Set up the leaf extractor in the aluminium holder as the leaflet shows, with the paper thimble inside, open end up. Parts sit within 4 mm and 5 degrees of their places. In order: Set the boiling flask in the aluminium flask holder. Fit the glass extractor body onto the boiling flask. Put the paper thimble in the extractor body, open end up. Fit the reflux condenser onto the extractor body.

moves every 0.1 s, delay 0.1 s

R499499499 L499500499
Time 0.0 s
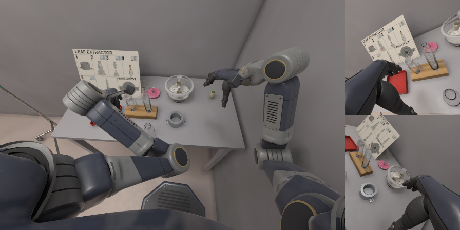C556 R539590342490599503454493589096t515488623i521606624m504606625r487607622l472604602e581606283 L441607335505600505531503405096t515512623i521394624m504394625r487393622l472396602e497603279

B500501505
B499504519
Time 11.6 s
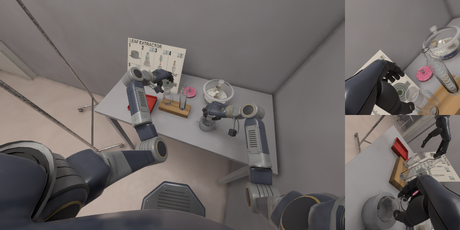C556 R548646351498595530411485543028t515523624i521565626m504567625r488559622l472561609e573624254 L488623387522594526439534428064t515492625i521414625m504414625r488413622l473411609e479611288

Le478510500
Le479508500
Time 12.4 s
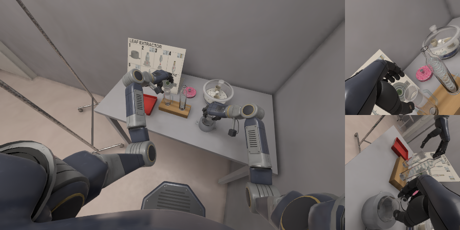C556 R548646351498595530411485543028t515523624i521565626m504567625r488559622l472561609e573624254 L488625387522594526439534428060t515491625i521416625m504416625r488416622l473414610e468616287

Rt500498500i500503500m500503500r500503500l500503500 L500523499t500496500i500505500m500505500r500505500l500504500
R499498499t500497500i500504500m500504500r500505500l500505500 L499520499t500496500i500505500m500505500r500505500l500504500
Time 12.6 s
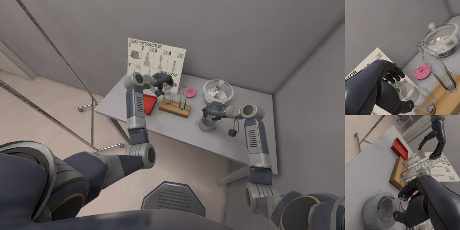C556 R548646351498595530411485543031t515521625i521566626m504568626r488560622l472562609e573624254 L488629387522594526439534428055t515489625i521419625m504419625r488418622l473416609e468617286

R500495499t500494500i500510500m500507500r500509500l501509500 L499513499t500496500i500505500m500505500r500505500l500504500
R500488499t500491500i500513500m500510500r500515500l501515500 L499506499t500496500i500505500m500505500r500505500l500503500
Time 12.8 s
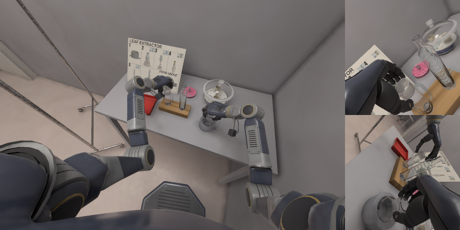C556 R548646351498595530411485543035t515520625i521569626m504570626r488563622l472565610e573624254 L488633387522594526439534428049t515486625i521422625m504422625r488422622l473419609e467618284

R500481499t500495500i500510500l500514500 Lt500496500i500505500m500505500r500505500l500504500
R500479499r500511500l500511499 L500499499t500496500i500505500m500505500r500505500l500504500
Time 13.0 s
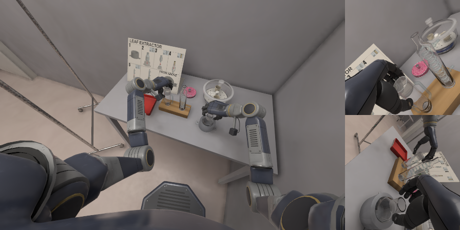C556 R548643351498595530411485543048t515514625i521578626m504577626r488572622l473575610e573623255 L488635387522594526439534428044t515484625i521425625m504425625r488425622l473421609e467618284

R502481500e511495508 Lt500499500i501500500m500505500r500505500l500504500
R510488503500501500500l500502500 Lt500501500i500499500m500505500r500505500l500504500
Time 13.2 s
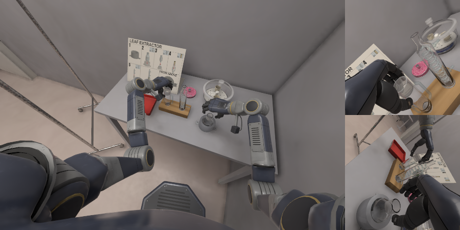C556 R549638351498595530411485543051t515513625i521580626m504579626r488578622l473581609e575623256 L488635387522594526439534428041t515483625i521427626m504428625r488428622l473424609e467618284

R522496508500503500500 Lt500498500i500501500m500501500r500505500l500505500
R535502513500508500500i500499500 Lt500488498i499507499m500502499l500506500
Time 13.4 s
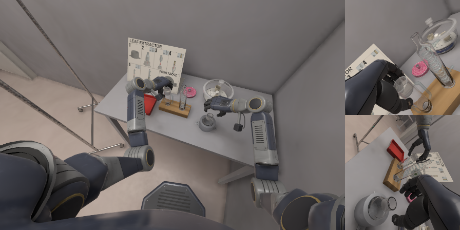C556 R552636352499595530412485544052t515513625i521580626m504580626r488580622l473583609e577621258 L488634387522594526439534428041t515484625i521426625m504430626r488431622l473426609e467618284

R545506516501513499500 Lt501479496i500511498m500503498
R549508517501515498500 Lt501483496i500509498
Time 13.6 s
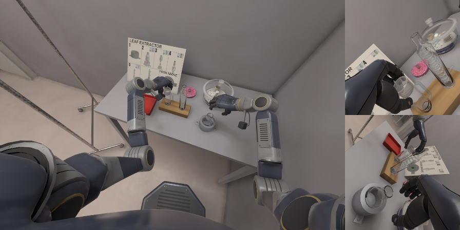C556 R561637355501595530415485551051t515513625i521580626m504580626r488580622l473582609e579620259 L488634387522594526439534428038t515482624i521427625m504429626r488433622l473430609e467618284

R549508518501517498500 L499496499t501482496i500510498m500505498
R549508518501518498500 L499489499i499511498
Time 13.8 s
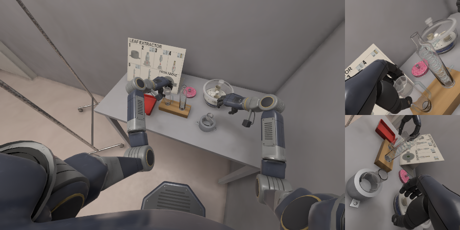C556 R572639360506595530422486561051t515513625i521580626m504580626r488580622l473582609e580619259 L488634387522594526439534428037t515480624i522427625m504429625r488434622l473431609e467618284

R549508518501519498500 L500483499
R549509518501519498500 L500481498t502482496
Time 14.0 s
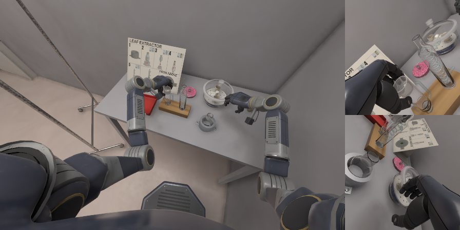C556 R583641364511595529431486571051t515513625i521580626m504580626r488580622l473582609e582618261 L488632387522594526439534428037t515480624i521427625m504429625r488434622l473431609e467618284

R548509518501518498500 L500480495t502480496i499512498m500506499
R548508519501518498500 L503481485t502478495i499513497m500507498
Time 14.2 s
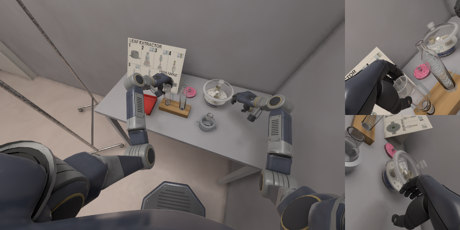C556 R594644368516595527442487580051t515513625i521580626m504580626r488580622l473582609e584617262 L488627386522594526439534428037t515480624i521427625m504430625r488434622l473431609e467617285

R548508519501517498500 L509482473t502476494i500515496
R547508518500513498500e515481519 L516483465499501500500t502474493i500517496m501509498r500502500l500502500
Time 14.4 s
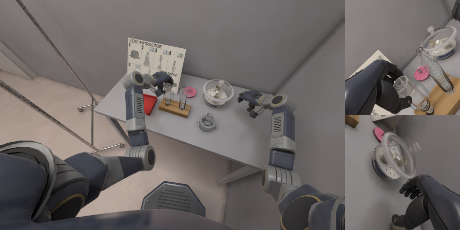C556 R605646373521594525453487587051t515513625i521580626m504580626r488580622l473582609e586615265 L490624382522594526439534428036t515480624i521427626m503430625r488434622l473431609e468618284

R543507517500509498500e516478521 L523482461499501501500
R533505514 L529482463499500501500
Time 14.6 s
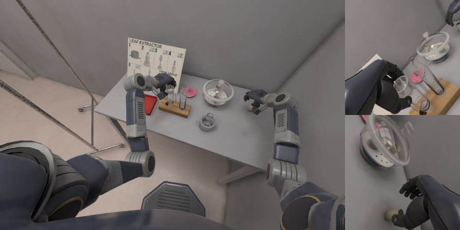C556 R616648377524594523461488591051t515513625i521580626m504580626r488580622l473582609e589611269 L494620374522594526439534429035t515480624i522428625m504431625r488435622l473432609e468620280

R521503509 L534483467499500501500
R509500504 L538484471499501501500
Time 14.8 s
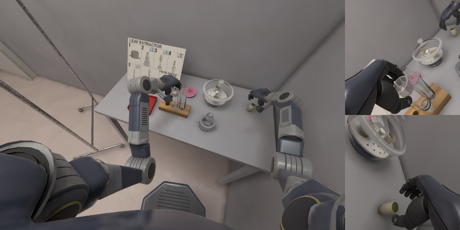C556 R623649380525594522463488592051t515513625i521580626m504580626r488580622l473582609e591606274 L501616367521594525438533428035t515480624i522428625m504431625r488435622l473433610e468621276

R501499501 L541485475498501500500
L544486480
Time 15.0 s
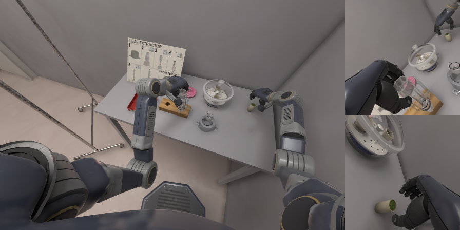C556 R624649381525594523463488592051t515513625i521580626m504580626r488580622l473582609e592604276 L510613361520595524438532428035t515480624i522428625m504431625r488436622l473433610e470622273

R498499499500501500500 L546486484499500501500
L546487486
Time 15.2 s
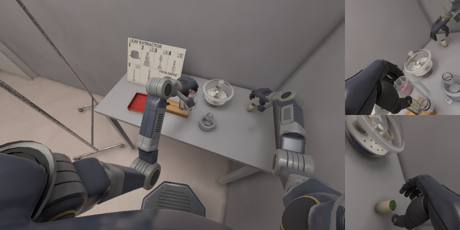C556 R624649381525594523463488592051t515513625i521580626m504580626r488580622l473582609e592604276 L520610357520595523438531428035t515480624i522428625m504431625r488436622l473433610e473621273

L545488488500501500500e523489501
L541489490
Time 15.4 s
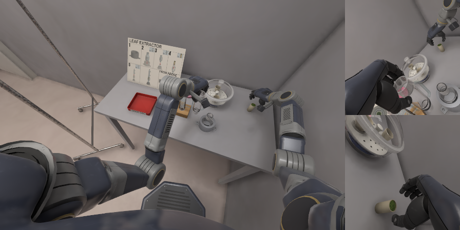C556 R624649381525594522464488592051t515513625i521580626m504580626r488580622l473582609e592604276 L531607354519596522437530428035t515480624i522428625m504431625r488436622l473433610e477619274

L537490491
L528493494
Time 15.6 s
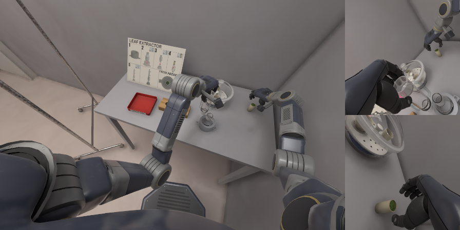C556 R624649381525594522464488592051t515513625i521580626m504580626r488580622l473582609e592604276 L540605352520596522437530428035t515480624i522428625m504431625r488436622l473433610e482616274

L520496496
L511500497
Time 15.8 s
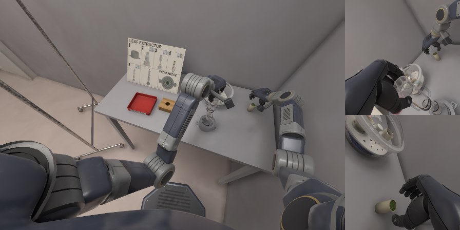C556 R624649381525594522464488592051t515513625i521580626m504580626r488580622l473582609e592604276 L546604352520596522437530428035t515480624i522428625m504431626r488436622l473433610e485614274

L505503497
L501503498
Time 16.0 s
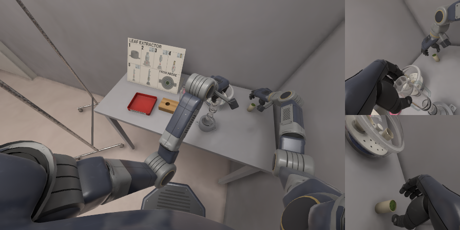C556 R624649381525594522463488592051t515513625i521580626m504580626r488580622l473582609e592604276 L548605351520596522437530428035t515480624i522428625m504431626r488436622l473433610e486614274

R499498499 L499503499
hold
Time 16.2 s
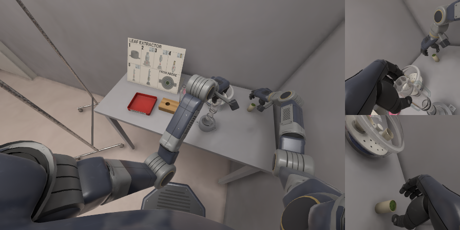C556 R624649381525594522463488592051t515513625i521580626m504580626r488580622l473582609e592604276 L549605351520595522437530428035t515480624i522428625m504431626r488436622l473433610e486614274

hold
hold
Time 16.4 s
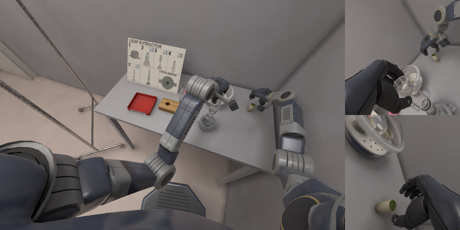C556 R624649381525594522463488592051t515513625i521580626m504580626r488580622l473582609e592604276 L549606351520595522437530428035t515480624i522428625m504431626r488436622l473433610e485614274

hold
hold
Lt503474493
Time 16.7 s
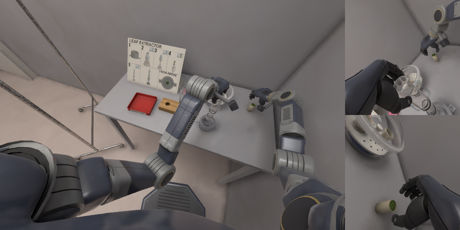C556 R624649381525594522463488592051t515513625i521580626m504580626r488580622l473582609e592604276 L549606351520595522437530428035t515480624i522428625m504431626r488436622l473433610e485614274

L498499499
hold
